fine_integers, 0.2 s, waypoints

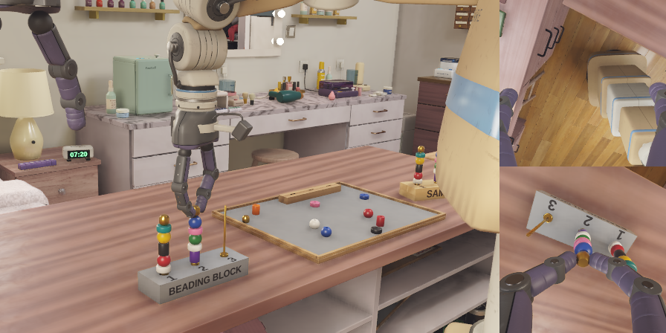R 468 -92 125, 0 0 -100, 11 99 0, 10, tips 0 -13 146, 0 13 146. L 454 282 307, 0 0 -100, 0 -100 0, 126, tips 0 75 146, 0 -74 147. Base. Camera 95 687 410, 34 -91 -25, -93 -36 4
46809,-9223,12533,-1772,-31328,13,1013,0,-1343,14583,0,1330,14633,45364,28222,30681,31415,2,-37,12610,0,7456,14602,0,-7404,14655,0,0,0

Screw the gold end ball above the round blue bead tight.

46815,-9236,12534,-9164,-30008,45,0,0,-845,14400,0,625,14366,45380,28200,30681,31419,1,-39,12610,0,7456,14602,0,-7404,14655,2,2,0
